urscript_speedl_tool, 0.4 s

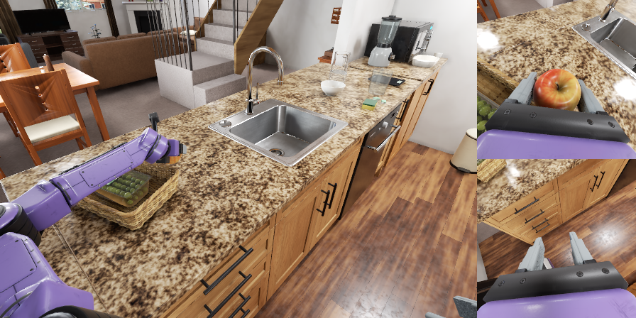R 308 396 178, -27 71 66, 92 0 38, 51. L -227 467 740, 1 57 82, 100 0 -1, 74. Camera 1511, 0 56 83, 100 0 0

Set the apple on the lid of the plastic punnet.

speedl(in_tool([0.000, 0.000, 0.000, 0.00, 0.00, 0.00]), a=5) # right
rq_move(117) # right
speedl(in_tool([-0.043, -0.214, -0.063, 0.13, 0.00, -0.10]), a=5) # left
rq_move(77) # left
